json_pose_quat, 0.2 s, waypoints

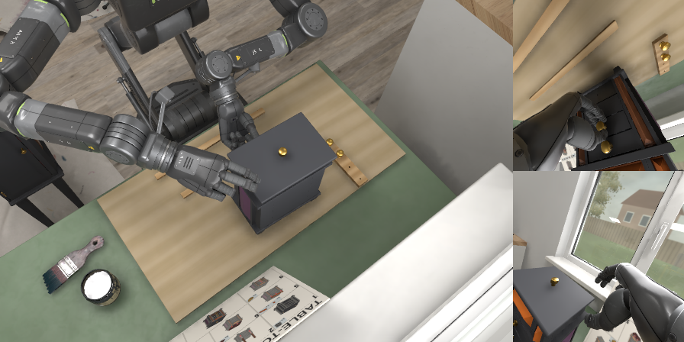R 619 -190 1087, 35 50 -79, 79 29 53, 60, tips 15 9 125, 24 84 125, 7 84 126, -10 40 66, -22 39 59. L 531 -70 935, 100 -5 7, -6 17 98, 10, tips 15 -33 125, 25 -58 125, 6 -59 126, -9 -41 57, -21 -40 52. Base. Camera 926 -383 1887, -34 26 -90, 59 80 1
{"right": {"position": [0.619, -0.190, 1.087], "rotation": [0.017, 0.501, 0.804, 0.320], "gripper": 0.060, "thumb": [0.015, 0.009, 0.125], "index": [0.024, 0.084, 0.125], "middle": [0.007, 0.084, 0.126], "ring": [-0.010, 0.040, 0.066], "little": [-0.022, 0.039, 0.059]}, "left": {"position": [0.531, -0.070, 0.935], "rotation": [0.572, 0.452, 0.509, 0.458], "gripper": 0.010, "thumb": [0.015, -0.033, 0.125], "index": [0.025, -0.058, 0.125], "middle": [0.006, -0.059, 0.126], "ring": [-0.009, -0.041, 0.057], "little": [-0.021, -0.040, 0.052]}, "base": [0.000, 0.000, 0.000]}

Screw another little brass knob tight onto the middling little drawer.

{"right": {"position": [0.619, -0.189, 1.087], "thumb": [0.014, 0.009, 0.125], "index": [0.024, 0.085, 0.125], "little": [-0.021, 0.039, 0.059]}, "left": {"position": [0.532, -0.071, 0.935], "rotation": [0.457, 0.564, 0.385, 0.571], "gripper": 0.000, "thumb": [0.016, -0.052, 0.118], "index": [0.022, -0.049, 0.122], "middle": [0.006, -0.050, 0.122], "ring": [-0.010, -0.041, 0.056]}}
